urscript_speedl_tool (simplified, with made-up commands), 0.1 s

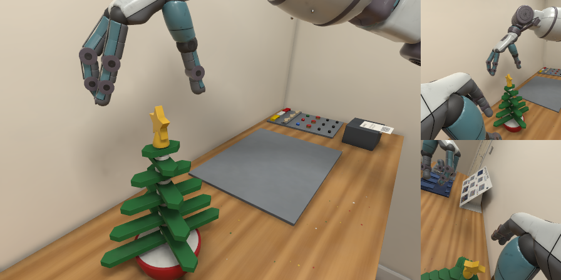R -84 93 367, 0 100 -1, -91 0 -42, 119, tips 22 -14 152, 30 129 154, 6 130 154. L -113 103 62, 31 87 37, 38 25 -89, 19, tips 22 -30 153, 23 -85 154, 9 -55 93. Base. Camera 426, 1 43 90, 100 -2 0

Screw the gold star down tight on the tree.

right: speedl(in_tool([0.009, -0.001, 0.015, 0.00, 0.00, -0.04]), a=5)
right: rq_move(20)
right: set_thumb([0.000, 0.057, 0.011])
right: set_index([0.000, -0.035, 0.006])
right: set_middle([0.000, -0.040, -0.001])
left: speedl(in_tool([0.000, 0.000, 0.000, 0.00, 0.00, 0.00]), a=5)
left: rq_move(214)
left: set_thumb([0.000, 0.000, 0.000])
left: set_index([0.000, 0.000, 0.000])
left: set_middle([0.000, 0.000, 0.000])
set_base([0.000, 0.000, 0.00])
